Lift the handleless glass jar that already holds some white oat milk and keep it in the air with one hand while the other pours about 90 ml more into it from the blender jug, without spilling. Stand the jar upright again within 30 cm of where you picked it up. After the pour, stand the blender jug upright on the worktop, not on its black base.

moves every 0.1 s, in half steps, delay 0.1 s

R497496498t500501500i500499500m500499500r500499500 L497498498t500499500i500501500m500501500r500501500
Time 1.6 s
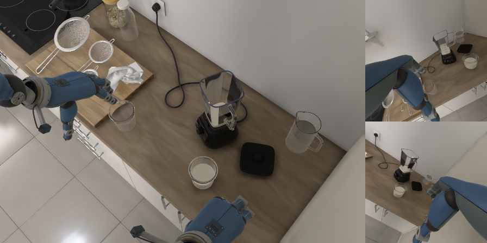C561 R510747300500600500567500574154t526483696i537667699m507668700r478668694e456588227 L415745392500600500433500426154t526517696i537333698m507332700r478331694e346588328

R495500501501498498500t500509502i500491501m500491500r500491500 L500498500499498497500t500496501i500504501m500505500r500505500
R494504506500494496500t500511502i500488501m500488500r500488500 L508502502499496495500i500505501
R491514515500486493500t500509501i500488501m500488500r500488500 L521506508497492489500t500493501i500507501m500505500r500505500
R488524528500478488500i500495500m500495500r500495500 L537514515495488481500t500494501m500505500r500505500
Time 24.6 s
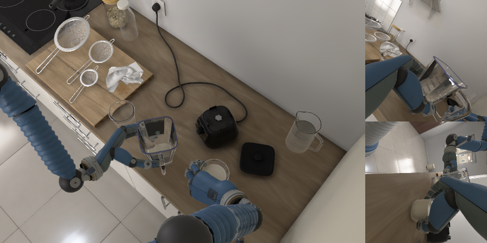C561 R517817362520575563405500530081t530521698i537627699m507628700r478622694e492672276 L462798388594533505504504400099t526492698i537365699m507369699r478374694e349704398

L493534496
R497496498 L497528498
L497520498
L497512498
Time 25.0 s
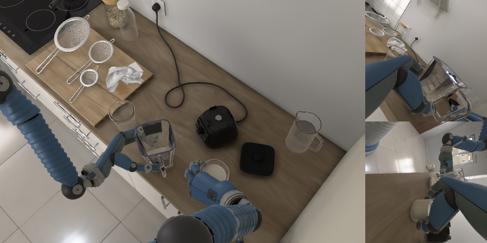C561 R517817362520575564405500530081t530521698i537627699m507628700r478622694e492672276 L461805387595530507507500400099t526492698i537365699m507369699r478374694e350711396

hold
L498500496
hold
hold
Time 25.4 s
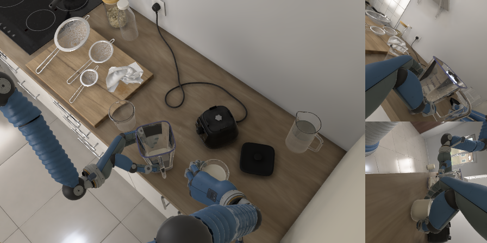C561 R517817362520575563405500530081t530521698i537627699m507628700r478622694e492672276 L461807387595531507507500400099t526492698i537365699m507369699r478374694e350713396

hold
R498498499 L498498499500500500500t504472500i499518499m500509499
Rt499528496i500484498m500492498r500499500 Lt501490501i500507500m500503500r500501500
Rt498509499i500498500m500501499r500508500 Lt500501500i500499500m500499500r500499500
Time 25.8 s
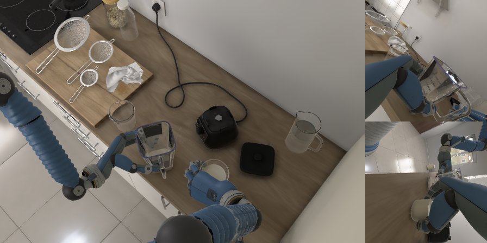C561 R517817362520575563405500530081t529521698i537627699m507628700r478622694e492673276 L461807387595531507507500400100t527493698i536365699m507369700r478374694e350713396

Rt497494500i500508500m500508500r500514500 Lt500502500i500498500m500498500r500498500
Rt498491500i500509500m500508500r500511500 Lt500502500i500497500m500497500r500496500
Rt498490500i499509500m500507500r500508500 Lt500503500i500496500m500496500r500495500
Rt499495500i500504500m500502500 Lt500507500i500490500m500486500r500484500
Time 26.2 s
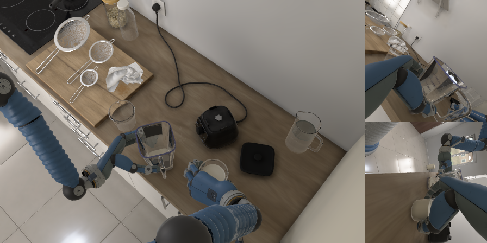C561 R517817362520575564405500530095t527515698i537635700m507636700r478635694e492673276 L461807387595531507507500400106t526496698i536362699m507366700r478371694e350713396

Rt500499500 Lt500505500i500492500m500488500r500482500
R498496496501502498500i500499500 Lt500499500
Lt500495500
Rt500497500i500503500m500504500r500504500 L497496498t500501500i500495500m500494500r500494500
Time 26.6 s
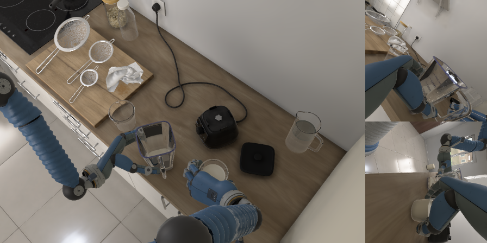C561 R517818362520574564405500530100t526512698i537638700m507637700r478638694e492673276 L461807387595531507507500400120t526500698i537354700m507354700r478353694e350713396

R497492494t500488500i500512500m500512500r500513500 L492494498t500512500i500490501m500486500r500487500
R496486491t500484500i500516500m500516500r500516500 L486492496t500512500i500490500r500488500
R493476480 L473488495i500492500
R490464471 L459484494
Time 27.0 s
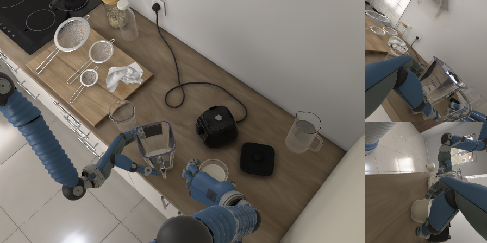C561 R517817361521574564405500531127t526499698i537651700m507651700r478652694e492671275 L460807387595531507507500400142t526510698i537343700m507341700r478340694e349712396

R485450459 L443478494
R483436450 L430470493
R481422442e502428473 L416462492
R479412437499498502500 L406456491
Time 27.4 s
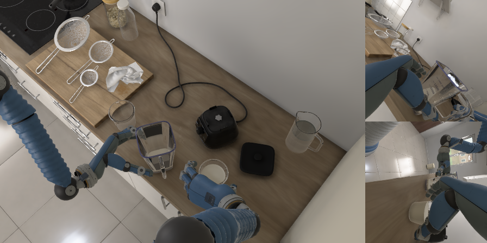C561 R515810356522574564405501531132t526495698i537654700m507654700r478654694e493661272 L452804386595531507507500400144t526510698i537340700m507340700r478340694e344709399

R479408437 L403452491
R480410439 L410450491
R483426450 L425458493
R487444462 L446466494
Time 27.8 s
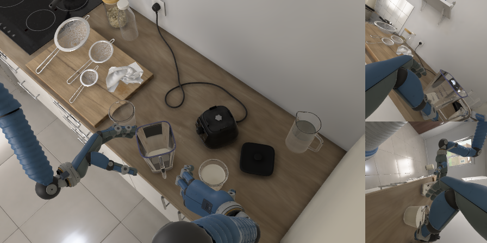C561 R512797346521574564405501531132t526495698i537654700m507654700r478654694e492646266 L438797385595532507507500400144t526510698i537340700m507340700r478340694e335704403

R493466477 L467480497
hold
hold
L498496499
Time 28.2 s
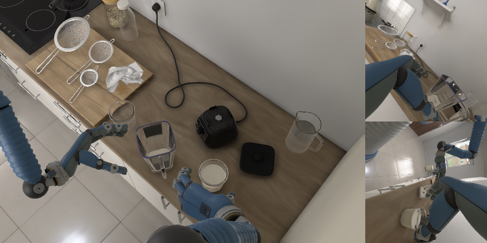C561 R511792343521574564405500530132t526495698i537654700m507654700r478654694e491642265 L433794385595531507507500400144t526510698i537340700m507340700r478340694e332702404

hold
hold
hold
hold
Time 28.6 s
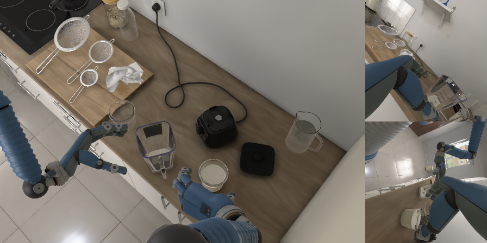C561 R511792343520574564405500530132t526495698i537654700m507654700r478654694e491642265 L433794385595531507507500400144t526510698i537340700m507340700r478340694e332703404

R499498497
R502498497 L501498498
hold
hold
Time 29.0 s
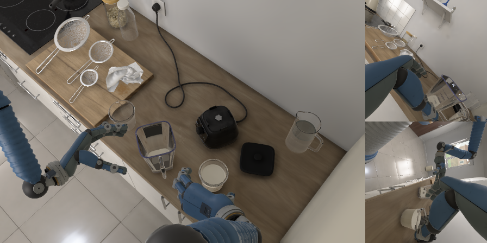C561 R511792343520574564405500530132t526495698i537654700m507654700r478654694e491642265 L433794385595531507507500400144t526510698i537340700m507340700r478340694e332703404

hold
hold
hold
hold
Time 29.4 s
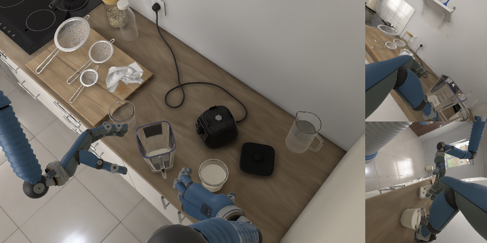C561 R511792343520574564405500530132t526495698i537654700m507654700r478654694e491642265 L433794385595531507507500400144t526510698i537340700m507340700r478340694e332703404

hold
hold
hold
hold
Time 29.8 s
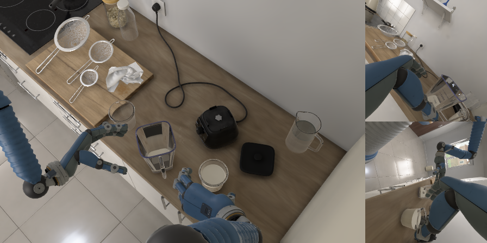C561 R511792343520574564405500530132t526495698i537654700m507654700r478654694e491642265 L433794385595531507507500400144t526510698i537340700m507340700r478340694e332703404

hold
hold
hold
hold
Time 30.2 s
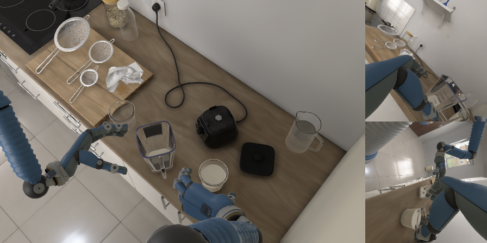C561 R511792343520574564405500530132t526495698i537654700m507654700r478654694e491642265 L433794385595531507507500400144t526510698i537340700m507340700r478340694e332703404

hold
hold
hold
hold
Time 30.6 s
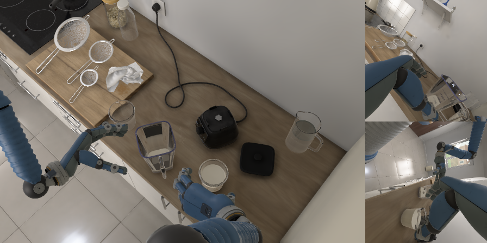C561 R511792343520574564405500530132t526495698i537654700m507654700r478654694e491642265 L433794385595531507507500400144t526510698i537340700m507340700r478340694e332703404

done
